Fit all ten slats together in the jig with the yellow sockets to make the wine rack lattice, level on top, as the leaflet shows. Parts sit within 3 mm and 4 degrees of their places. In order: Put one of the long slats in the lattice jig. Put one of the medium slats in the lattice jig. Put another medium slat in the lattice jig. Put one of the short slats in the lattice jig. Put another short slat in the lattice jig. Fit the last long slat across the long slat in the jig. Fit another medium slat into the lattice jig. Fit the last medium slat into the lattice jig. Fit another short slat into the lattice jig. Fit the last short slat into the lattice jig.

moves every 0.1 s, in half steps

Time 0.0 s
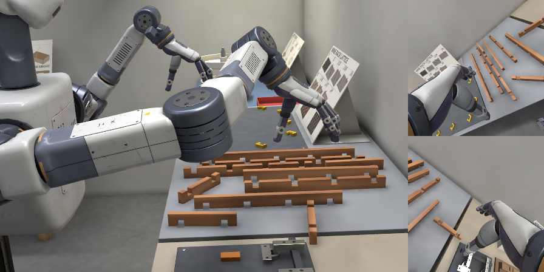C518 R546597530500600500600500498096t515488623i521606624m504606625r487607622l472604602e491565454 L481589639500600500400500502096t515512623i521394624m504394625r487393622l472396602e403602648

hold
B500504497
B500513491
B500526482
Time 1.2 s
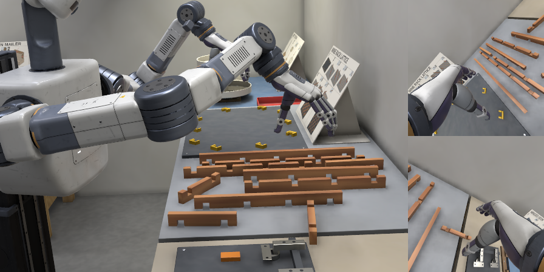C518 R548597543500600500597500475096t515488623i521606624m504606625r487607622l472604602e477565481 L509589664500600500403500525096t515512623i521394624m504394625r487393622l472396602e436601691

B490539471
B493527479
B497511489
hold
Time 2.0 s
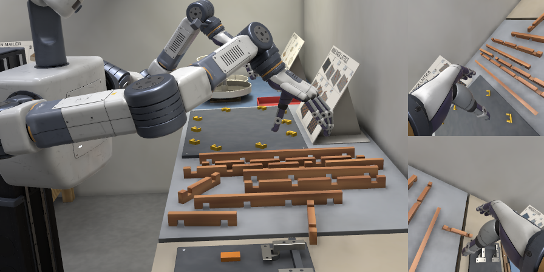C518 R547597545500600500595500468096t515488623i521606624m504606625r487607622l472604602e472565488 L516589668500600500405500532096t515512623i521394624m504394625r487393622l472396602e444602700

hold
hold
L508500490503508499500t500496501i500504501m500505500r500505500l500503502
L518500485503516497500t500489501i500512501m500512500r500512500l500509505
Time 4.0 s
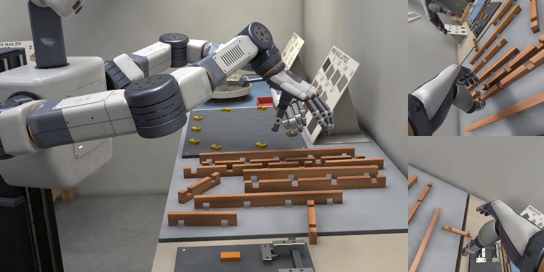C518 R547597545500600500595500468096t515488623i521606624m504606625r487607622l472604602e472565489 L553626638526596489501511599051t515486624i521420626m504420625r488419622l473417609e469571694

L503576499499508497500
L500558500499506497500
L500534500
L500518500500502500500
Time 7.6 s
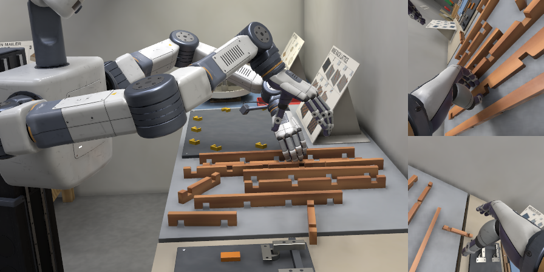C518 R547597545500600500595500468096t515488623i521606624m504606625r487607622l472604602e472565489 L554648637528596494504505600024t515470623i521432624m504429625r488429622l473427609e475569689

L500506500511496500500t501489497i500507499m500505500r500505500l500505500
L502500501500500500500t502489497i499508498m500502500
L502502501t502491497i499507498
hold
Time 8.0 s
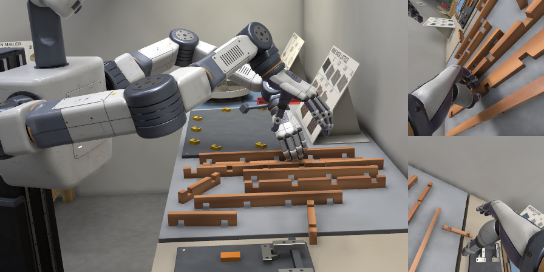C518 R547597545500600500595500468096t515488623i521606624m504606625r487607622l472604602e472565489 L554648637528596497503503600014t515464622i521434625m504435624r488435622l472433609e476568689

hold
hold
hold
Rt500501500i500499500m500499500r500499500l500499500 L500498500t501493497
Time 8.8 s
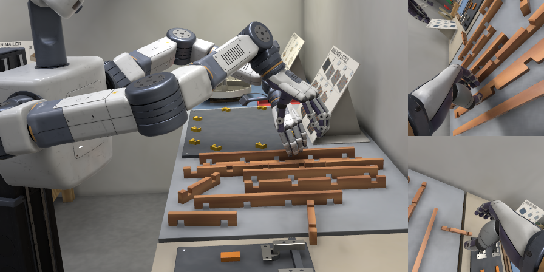C518 R546597544500600500591500458072t515503625i521589625m504592625r488593622l473593608e472565490 L554640637528596497503503600023t515470624i521433625m504432625r488433622l472431609e474567690

R498500487500530500500t500513500i500488500m500488500r500488500l500487502 L498428499501496504500r500497500
R501500492t500512500i500488500m500488500r500489500l500488501 L500456500
Rt500511500i500494500m500488500r500488500
Rt500503500i500495500m500495500r500495500l500499499 L500500500500500500500
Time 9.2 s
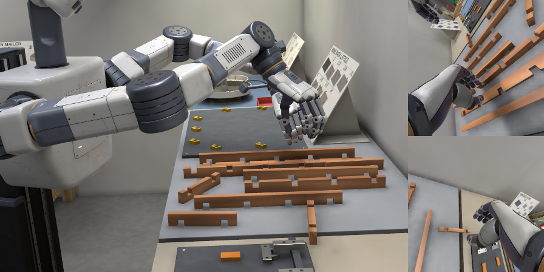C518 R546597542500600500586500449043t515518625i521577625m504576625r488577622l473579610e472564492 L554632637526596497501502600027t515474625i521432626m504432625r488431622l472430609e472565691

Rt500502500i500496500m500495500r500495500l500498499
Ri500499500m500499500l500497500 L500500500
Rt501510498i500495499m500496499 L500500500
R501500498500502500500t500502500i500499500m500499500 L498496499t500506500i500494500m500494500r500494500l500493500
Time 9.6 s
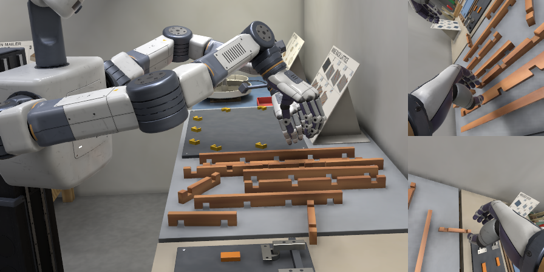C518 R546597542500600500586500449034t516523624i521572625m504573625r488574622l473576609e473564492 L553632637526596497501503600027t515474625i521432626m504432625r488431622l472430609e472565691

R499500496500508500500 L493486495501494504500t500508500i500493500m500493500r500493500l500492500
R499500491500516500500i500502501 L486474491499488508500
R498500489500524500500i500501500 L476456483499482515500
R499500485500532500500e500484517 L470442478498478516500
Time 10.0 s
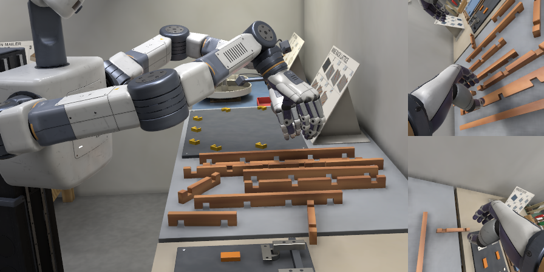C518 R546597541500600500579500438037t515521625i521573625m504573625r488574622l473576609e473564493 L550626635520598499492503600041t515481625i521425626m504425625r488425622l472422609e469564692

R500500481500538500500e497470520 L463432474499474521500
R500500477500542500500e498464525 L459426472498472523500
R499500480500538500500e500478523 L462432476499474521500
R500500483500532500500e503490522 L470442478500476517500
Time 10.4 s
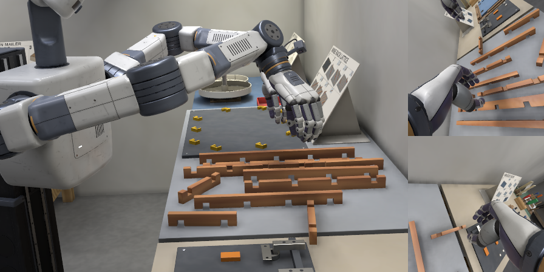C518 R546597537500600501559500419038t515520625i521573625m504573625r488574622l473576610e472558497 L542612630506600500473501596041t515482625i521425626m504425625r488424622l472422609e465561694

R500500487499524502500 L478460484499482515500
R502500490499516502500 L485470488498488510500
R499500496500508500500 L491486495
L496494499
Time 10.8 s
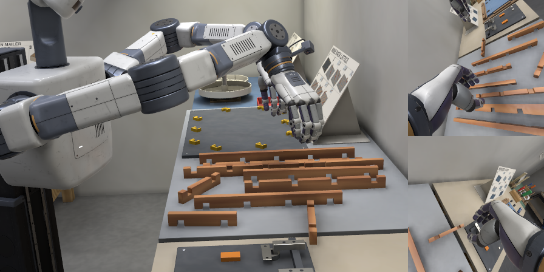C518 R546597535499600501551501414038t515520625i521573625m504573625r488574622l473576609e473558500 L539607628500600500466500594041t515482625i521425626m504425625r488424622l472422609e464559694

hold
hold
hold
B501500504
B501500513
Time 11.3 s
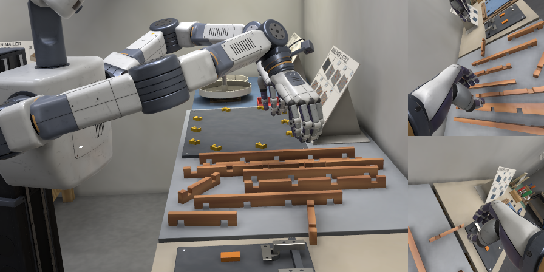C518 R547597536500600501551501414038t515520625i521573625m504573625r488574622l473576610e473558500 L538606629500600500465500594041t515482625i521425626m504425625r488424622l472422609e464559694

B500499526
B499499539
B500500552
B501500561
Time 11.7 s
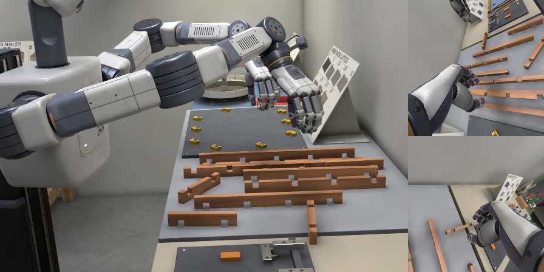C518 R550597556500600501562501422038t515520625i521573625m504573625r488574622l473576609e480558509 L530606647501600500454500589041t515482625i521425626m504425625r488424622l472422609e450559701

B500499568
B500499572
B500499576
B500499576
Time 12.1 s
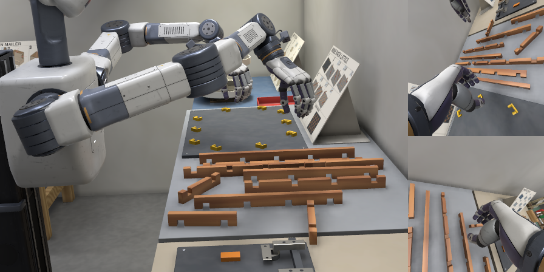C518 R550597586499600500576501435038t515520625i521573625m504573625r488574622l473576609e492558529 L513607671500600500438500578042t515482625i521425626m504425625r488424622l472422609e421559710

B500499575
B500499569
B500499562
B500500553
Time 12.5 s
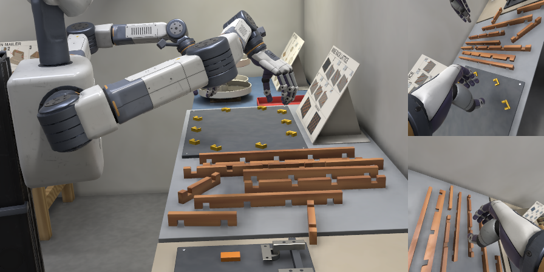C518 R544597618499600500588501452038t515520625i521573625m504573625r488574622l473576609e499558550 L490607694501600500423501563042t515482625i521425626m504425625r488424622l472422609e391559712

B500500541
B500500529
B500500517
hold
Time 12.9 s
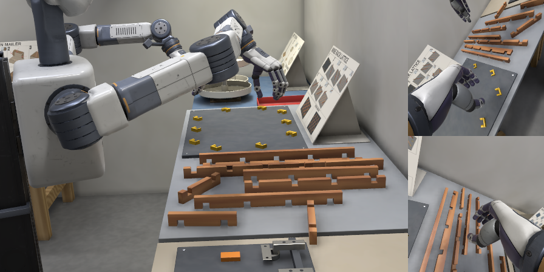C518 R538597633500600500592500461038t515520625i521573625m504573625r488574622l473576610e500558560 L477607703501600500417500556042t515482625i521425626m504425625r488424622l472422609e378559711

hold
hold
hold
hold
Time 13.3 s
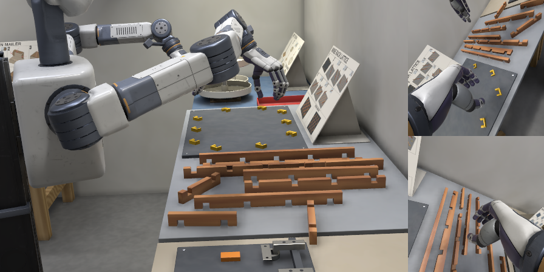C518 R538597632499600500592501461038t515520625i521573625m504573625r488574622l473576610e500558560 L478607702500600500417500556042t515482625i521425626m504425625r488424622l472422609e378559711

hold
hold
R502500501503504499500
R502502501506506500500
R503504503511510500500
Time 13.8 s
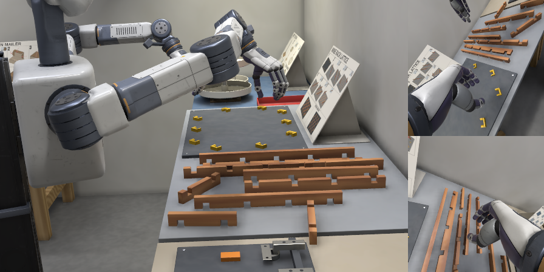C518 R539597632500600502591501459038t515520625i521573625m504573625r488574622l473576610e500558560 L478607702500600500417500556042t515482625i521425626m504425625r488424622l472422609e378559711

R505504504515514501500
R507504505517518500500e503502497
R509506505519524500500e500498494
R509506505523528500500e503500492
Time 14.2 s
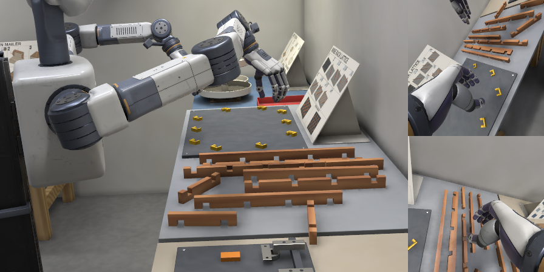C518 R540598634501599514585507448038t515520625i521573625m504573625r488574622l473576610e501559559 L478607702500600500417500556042t515482625i521425626m504425625r488424622l472422609e378559711

R511506506528530499500e507504492
R511506506530534500500e506504489
R513506505531538503500e506504489
R515506505535544504500e506506489
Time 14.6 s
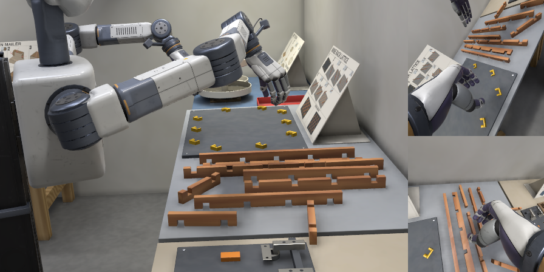C518 R542599636506594533571519432038t515520625i521573625m504573625r488574622l473576610e502559557 L478607702500600500417500556042t515482625i521425626m504425625r488424622l472422609e378559711

R516506504537548505500e507506486
R516508504538552505500e507508486
R516506502538556505500e507506488
R517508500540560508500e507508486
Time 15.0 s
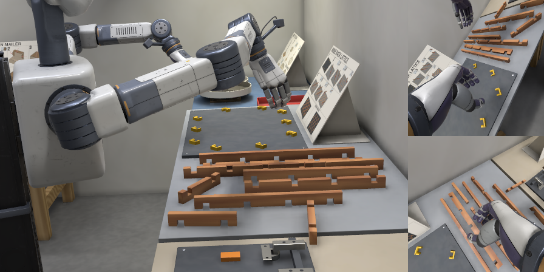C518 R546600637518583552542541419038t515520625i521573625m504573625r488574622l473576610e503561555 L478607702500600500417500556042t515482625i521425626m504425625r488424622l472422609e378559711

R518508496539562510500e508508484
R517510493540564512500e509508482
R517510493542568513500e509508482
R516510491541572515500e509510482
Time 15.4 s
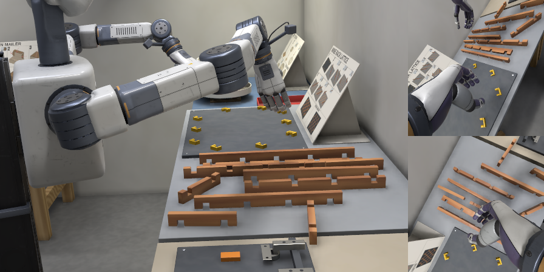C518 R550602637539569561501566425038t515520625i521573625m504573625r488574622l473576610e505562552 L478607702500600500417500556042t515482625i521425626m504425625r488424622l472422609e378559711

R515510488538572518500e508510484
R513512488539574521500e509508482
R512514485539576522500e509510480
R510514484535578526500e507510486
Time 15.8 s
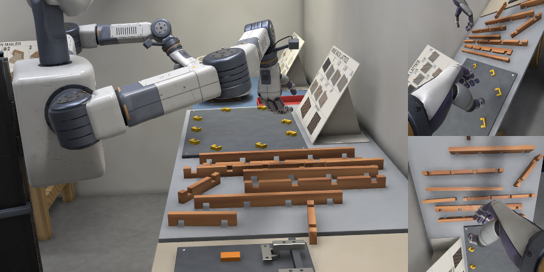C518 R554604634560560552459580456038t515520625i521573625m504573625r488574622l473576610e507564548 L478606702500600500417500556042t515482625i521425626m504425625r488424622l472422609e378559711

R505514485535578527500e507508486
R503514486534578529500e508508484
R501516485532576530500e507512479
R498514487528576534500e505508485
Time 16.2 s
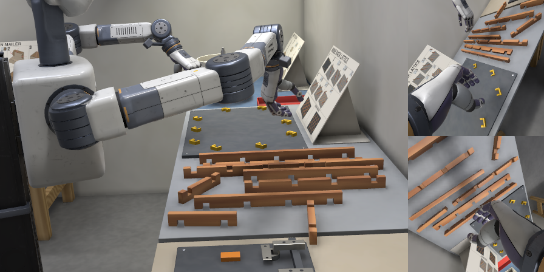C518 R555606631570563533434575498038t515520625i521573625m504573625r488574622l473576610e508566545 L478607702500600500417500556042t515482625i521425626m504425625r488424622l472422609e378559711

R498514489528574535500e505510481
R495512492526572535500e505508485
R494512494526570535500e506510479
R493508495524566534500
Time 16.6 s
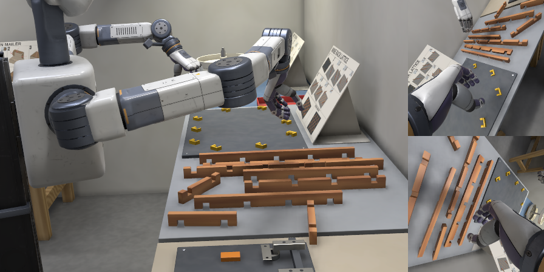C518 R554609628565576510430553547038t515520625i521573625m504573625r488574622l473576610e509568541 L478607702500600500417500556042t515482625i521425626m504425625r488424622l472422609e378559711

R492506497521564535500
R490506498519562536500
R491506501519558536500
R493502502518552534500
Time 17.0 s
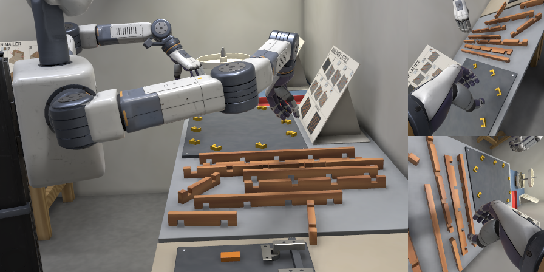C518 R552612627542591496452526584038t515520625i521573625m504573625r488574622l473576610e510570538 L478607702500600500417500556042t515482625i521425626m504425625r488424622l472422609e378559711

R495500502516548531500e504500489
R495500502513544530500
R495498502511540527500
R496496505510536525500
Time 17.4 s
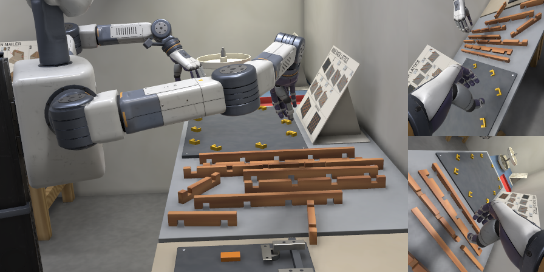C518 R550612627520598495477509597038t515520625i521573625m504573625r488574622l473576610e511571536 L477607702500600500417500556042t515482625i521425626m504425625r488424622l472422609e378559711

R497498503510532525500
R499498504508526520500
R499498502507520517500
R499496502506516513500
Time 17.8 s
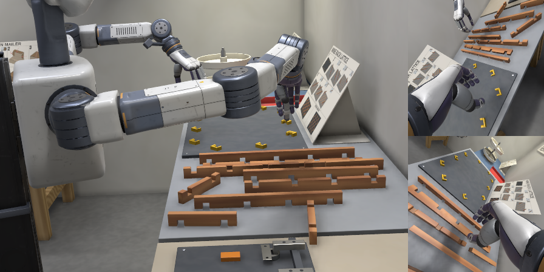C518 R548611628505600498496502600038t515520625i521573625m504573625r488574622l473576610e511572534 L478607702500600500417500556042t515482625i521425626m504425625r488424622l472422609e378559711

R499498502503512510500
R499498502502508505500
hold
hold
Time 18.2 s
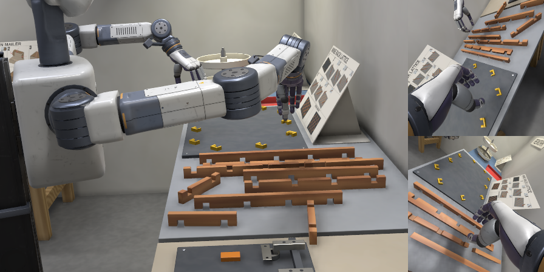C518 R548611629500600500502500600038t515520625i521573625m504573625r488574622l473576610e511572534 L478607702500600500417500556042t515482625i521425626m504425625r488424622l472422609e378559711

hold
hold
L497500503497496501500
L493502508493492502500
L488504510489490502500
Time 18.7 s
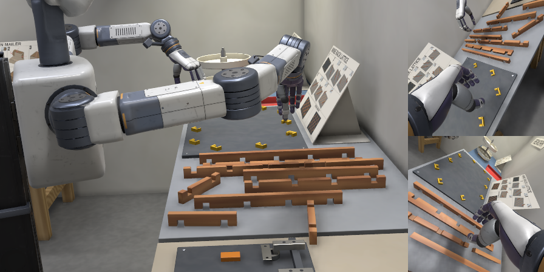C518 R548611629500600500502500600038t515520625i521573625m504573625r488574622l473576610e511572534 L477607703500600498416501554042t515482625i521425626m504425625r488424622l472422609e377560711

L484506514486486503500e485514501
L482506515483482507500e483516500
L479508516478478509500e478526501
L477512515471478509500e480532501
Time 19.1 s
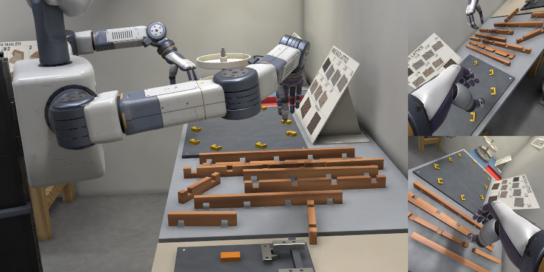C518 R548611628500600500502500600038t515520625i521573625m504573625r488574622l473576610e511572534 L473608705497599483409504541042t515482625i521425626m504425625r488424622l472422609e374565712

L477516515467476509500e482538502
L479518512464474511500e480548501
L482520504461474514500e489552502
L486522497457476514500e494556504
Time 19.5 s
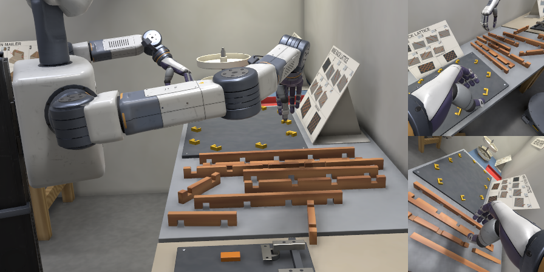C518 R548611629500600500502500600038t515520625i521573625m504573625r488574622l473576610e511572534 L469611706495592461403505525042t515482625i521425626m504425625r488424622l472422609e371574712

L493524491453480517500e501562503
L502524484451482518500e512566502
L509526476448486522500e521568501
L517522466450490522500e532568501
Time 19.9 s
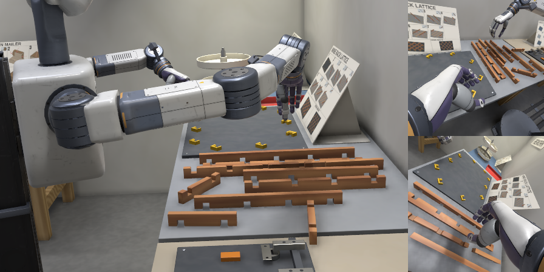C518 R548611629500600500502500600038t515520625i521573625m504573625r488574622l473576610e511572534 L469616701491568428401498510042t515482625i521425626m504425625r488424622l472422609e372587712

L528516459451494525500e542564500
L537512452449498529500e551556499
L544508450454500532500e566552498
L552506449459502538500e573542497
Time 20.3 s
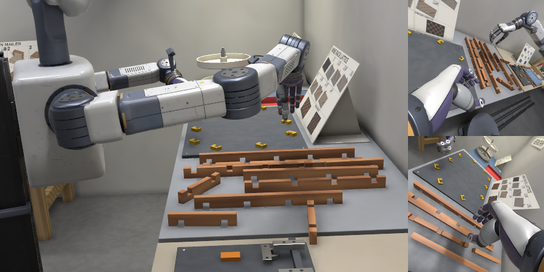C518 R548611629500600500502500600038t515520625i521573625m504573625r488574622l473576610e511572534 L476617691481537409403480513042t515482625i521425626m504425625r488424622l472422609e383599712

L559506449465502543500e578530496
L566502452470500549500e583520494
L569500455478496554500e583506494
L572500460486494557500e584494492
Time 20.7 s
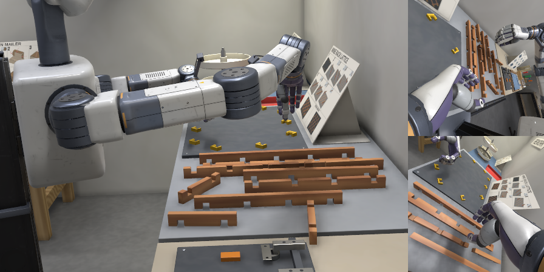C518 R548611629500600500502500600038t515520625i521573625m504573625r488574622l473576610e511572534 L490616681473510404415451519042t515482625i521425626m504425625r488424622l472422609e400603711

L571500462492494557500e582482491
L572498464498492559500e581472489
L569494467505488557500e579470488
L566490471510486555500e573462486
